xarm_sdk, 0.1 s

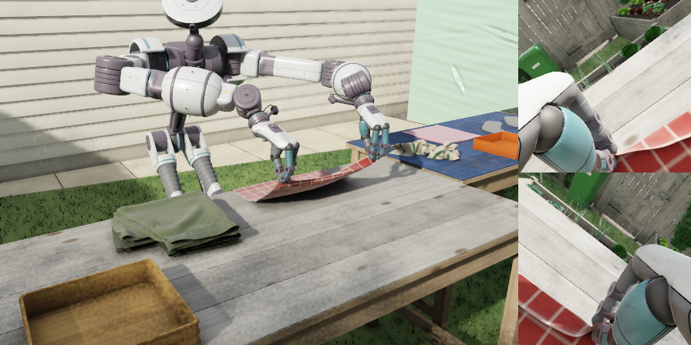R 966 -94 927, 14 1 -99, 98 14 14, 0, tips 21 40 152, 29 55 152, 7 52 150. L 971 248 935, 14 -2 -99, -98 10 -14, 0, tips 19 -41 153, 29 -54 152, 7 -56 153. Base. Camera 2004 -803 1383, -81 48 -33, 52 86 -2
right.set_servo_cartesian([966.3, -93.5, 926.6, 171.8, 0.5, 97.9])
right.set_gripper_position(0)
right.move_thumb(21.0, 40.5, 152.3)
right.move_index(29.2, 54.7, 152.1)
right.move_middle(7.1, 52.3, 149.8)
left.set_servo_cartesian([971.1, 248.0, 935.0, -172.0, -0.1, -96.0])
left.set_gripper_position(0)
left.move_thumb(19.2, -41.5, 153.0)
left.move_index(28.9, -53.6, 151.6)
left.move_middle(7.2, -56.4, 152.7)
base.move(0.0, 0.0, 0.0)

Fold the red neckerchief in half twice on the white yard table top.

right.set_servo_cartesian([955.0, -93.5, 936.0, 170.6, 0.3, 97.9])
right.move_thumb(25.1, 66.4, 142.1)
right.move_index(28.7, 41.8, 145.5)
right.move_middle(6.9, 50.8, 148.8)
left.set_servo_cartesian([959.9, 248.3, 944.3, -170.8, 0.2, -96.5])
left.move_thumb(25.1, -72.1, 140.9)
left.move_index(28.5, -40.9, 145.4)
left.move_middle(6.6, -50.7, 149.8)
